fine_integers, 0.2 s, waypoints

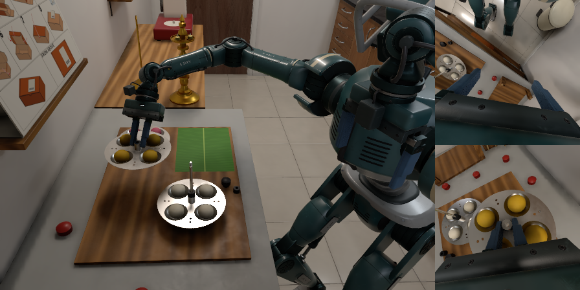R 585 -357 164, 42 53 -74, 78 -62 0, 20. L 309 170 391, 0 0 -100, 0 100 0, 110. Base. Camera 740 453 729, -37 -72 -58, -90 44 3
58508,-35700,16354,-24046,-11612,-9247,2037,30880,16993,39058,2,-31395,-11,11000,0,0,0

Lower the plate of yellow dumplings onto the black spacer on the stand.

55226,-29473,22219,-23959,-11656,-9273,0,30862,16996,39137,1,-31407,-2,11000,-54,-6,-3
